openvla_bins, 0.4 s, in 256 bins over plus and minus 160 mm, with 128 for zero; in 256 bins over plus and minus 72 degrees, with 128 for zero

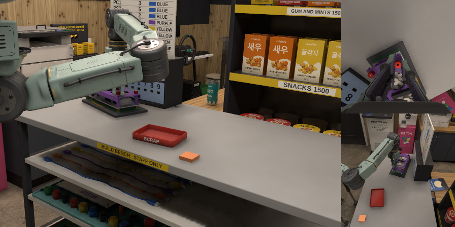R -186 -86 1330, -4 96 29, -98 3 -22, 13. Base. Camera 400, 4 -96 -29

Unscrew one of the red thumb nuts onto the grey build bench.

129 113 124 127 148 134 16 128 128 128
